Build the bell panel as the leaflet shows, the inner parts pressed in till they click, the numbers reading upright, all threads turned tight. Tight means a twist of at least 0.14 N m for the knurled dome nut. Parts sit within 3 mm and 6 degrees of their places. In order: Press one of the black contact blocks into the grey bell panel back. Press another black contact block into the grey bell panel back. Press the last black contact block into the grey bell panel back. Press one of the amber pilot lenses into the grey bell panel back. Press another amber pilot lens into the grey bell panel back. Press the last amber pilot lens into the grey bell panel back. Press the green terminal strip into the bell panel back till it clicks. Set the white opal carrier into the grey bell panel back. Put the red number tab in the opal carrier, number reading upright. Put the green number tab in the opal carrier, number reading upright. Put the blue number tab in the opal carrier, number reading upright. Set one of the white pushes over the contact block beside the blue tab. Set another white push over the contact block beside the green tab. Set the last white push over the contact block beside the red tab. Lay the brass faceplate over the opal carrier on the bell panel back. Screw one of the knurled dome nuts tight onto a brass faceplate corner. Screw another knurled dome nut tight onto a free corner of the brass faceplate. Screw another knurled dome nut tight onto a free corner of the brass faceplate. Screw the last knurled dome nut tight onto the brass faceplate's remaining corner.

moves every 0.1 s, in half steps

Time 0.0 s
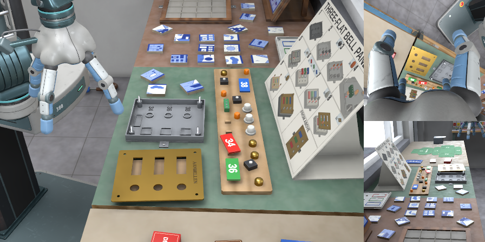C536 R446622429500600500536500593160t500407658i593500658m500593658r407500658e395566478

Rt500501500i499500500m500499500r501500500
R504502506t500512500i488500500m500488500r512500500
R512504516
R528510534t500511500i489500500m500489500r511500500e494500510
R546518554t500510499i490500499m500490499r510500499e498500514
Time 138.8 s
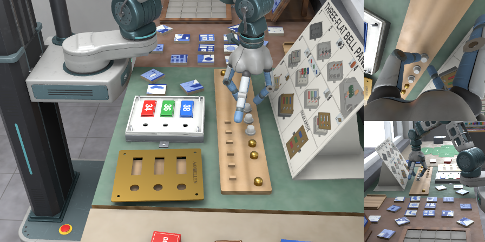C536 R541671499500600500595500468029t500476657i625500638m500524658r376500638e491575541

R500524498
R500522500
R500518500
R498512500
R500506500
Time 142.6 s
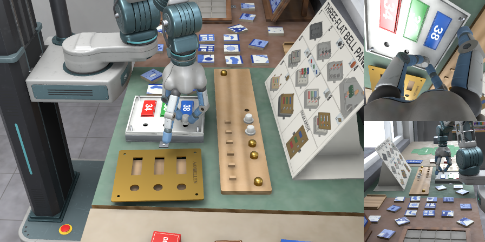C536 R498670479500600500590500456014t500484658i602500653m500517658r398500653e474569536

R498512502
R498512500
R500510500
R500508500
hold
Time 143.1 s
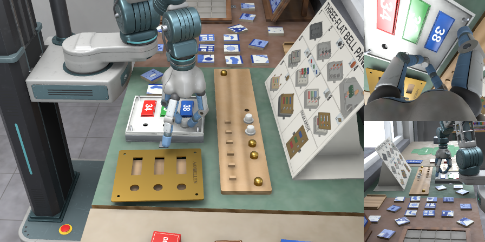C536 R498673479500600500590500456014t500484658i602500653m500517658r398500653e474570535

hold
Rt500504498m500493497
Rt500501499m500498499
Rt500499500m500501500
Rt500497500m500503500
Rt500495500m500505500
Rt500492500i510500494m500507500r490500494
Rt500494500i513500492r487500492
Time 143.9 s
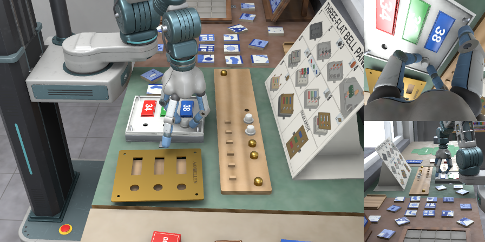C536 R498673479500600500590500456027t500477658i605500651m500523658r394500651e474570535

Rt500497500i518500488m500503500r483500489
R500496500i513500491r487500491
R500482500i510500492m500499500r490500492
R500468500i506500495r494500495
R504466500
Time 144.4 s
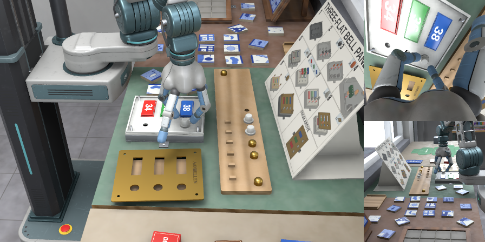C536 R498669479500600500590500456030t500475658i623500639m500524658r377500639e473569536

R514476498500502500500
R544488494500504500500
R576496491500506500500
R604504487500508500500
R620510487500510500500e560534465
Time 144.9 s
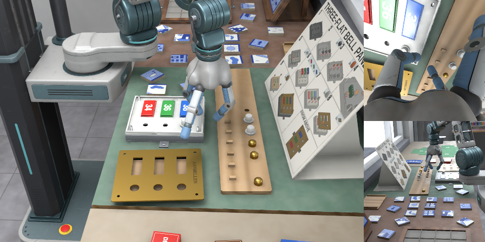C536 R516667477500600500587500451030t500475658i624500638m500524658r376500638e479571533

R624516485500512500500e566542463
R618520489500510498500
R588516489500508498500
R556510493498506498500
R526504496
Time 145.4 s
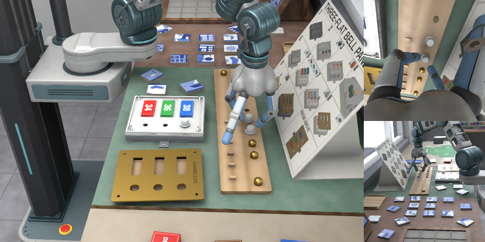C536 R540671475499600500583501445030t500475658i624500638m500524658r376500638e494581524

R508502498
hold
hold
hold
R498508500
R498518498
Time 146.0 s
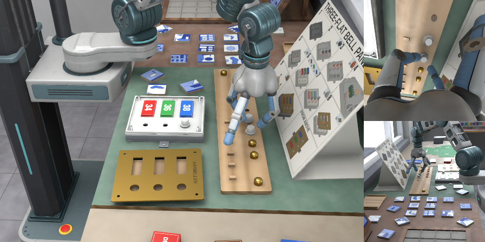C536 R540671474500600500583500445030t500475658i624500638m500524658r376500638e494581524

R498522498
R498522500
R500518500
R500514500
hold
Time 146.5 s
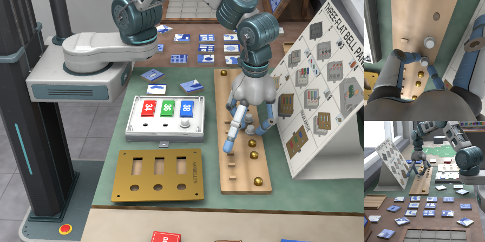C536 R540677474500600500583500445030t500475658i624500638m500524658r376500638e495583523

R500502500
hold
hold
Rt500505500m500494500
hold
Rt500505500m500494500
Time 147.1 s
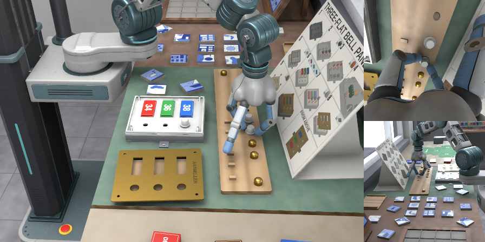C536 R540677474500600500583500445023t500479658i624500638m500520658r376500638e495583523

Rt500505500m500494500
Rt500505500m500494500
Rt500503500m500496500
Rt500503498i499500501m500494497r501500501
Rt500505496i494500505m500491494r506500505
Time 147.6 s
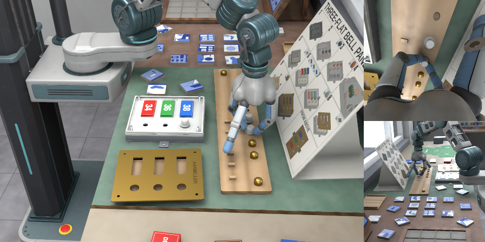C536 R540677474500600500583500445016t500482658i624500638m500517659r376500638e495583523

R500500500i493500506r507500506
R500492500t500507497i493500505m500490495r507500506
R498482500t500507498i493500505m500490496r507500505
R486468502i493500505r507500505
R472454504i494500504r507500505
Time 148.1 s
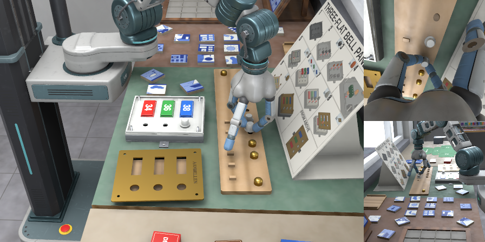C536 R539673474500600500583500445014t500483657i614500646m500516658r386500646e494581524

R444452507i494500504r507500505
R418460507i494500504r507500505
R392474511
R378488513i495500503r502500501
R372496515i495500503r499500499
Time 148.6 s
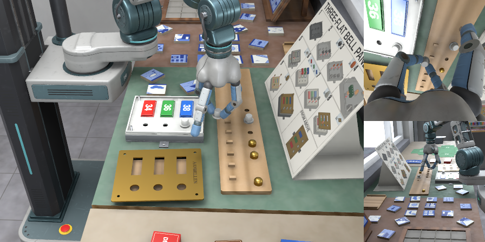C536 R516664476501600500583499445014t500483658i607500651m500516658r394500652e480572533

R372498513
R384500511502500502500r501500500
R404502509r503500501
R432508507
R458516504r503500502
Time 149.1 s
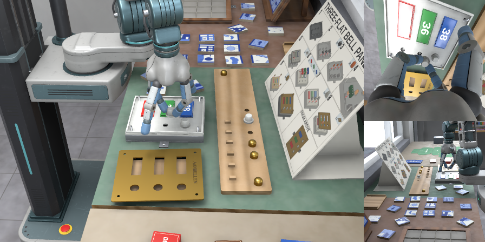C536 R488665479501600500583499445014t500483658i603500653m500516658r396500652e469567541

R480524502
R494526500
R500518500
hold
R500502500
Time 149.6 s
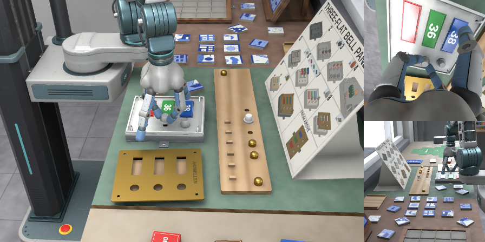C536 R486670479500600500583500445014t500483658i603500653m500516658r398500654e469568539

hold
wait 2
R500504500
R500510500
R498512500
R498512500
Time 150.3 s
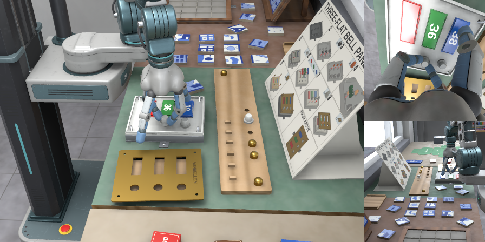C536 R485672479500600500583500445014t500483658i603500653m500516658r398500654e470568538

R500510500
R500508502
hold
R500502500
hold
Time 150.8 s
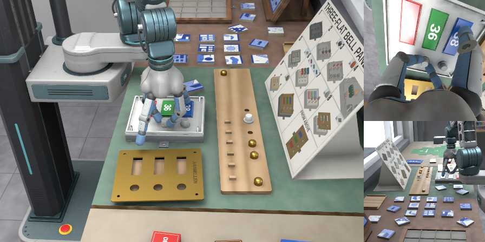C536 R485673479500600500583500445014t500483658i603500653m500516658r398500654e470568537

hold
Rt500504498m500492496
Rt500501500m500497499
Rt500499500m500501500
Rt500497500m500504500
Rt500495500m500505500
Rt500492499i510500494m500509499r489500493
Rt500495499i516500490m500507499r486500491
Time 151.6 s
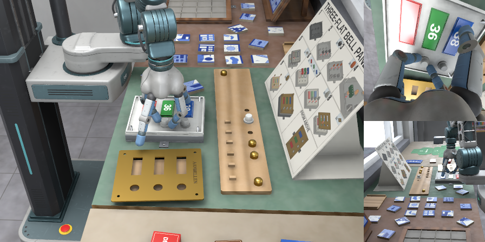C536 R485673479500600500583500445028t500476657i607500651m500523658r394500651e470568537

Rt500498500i517500488m500504500r483500488
R500496500i513500490m500501500r487500490
R500482500m500499500r491500493
R500468500i504500496r495500495
R504466502i503500498
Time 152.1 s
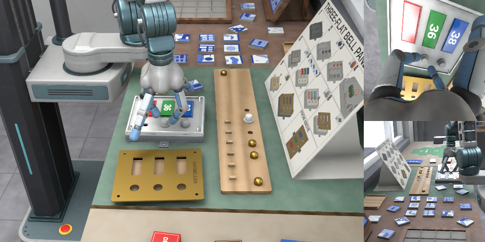C536 R485669479500600500583500445030t500475658i622500639m500525658r377500639e469567539

R514474502
R542488504
R574496509
R604500513
R620502515e544518490
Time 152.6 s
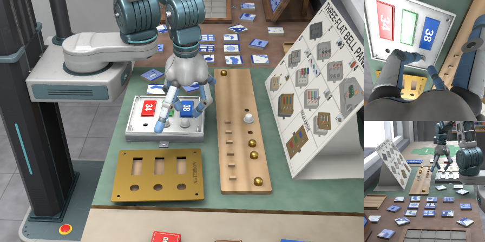C536 R503666482500600501583501445030t500475658i624500638m500524658r376500638e473568539

R628504515
R628508517
R624514515
R614520515
R588516511
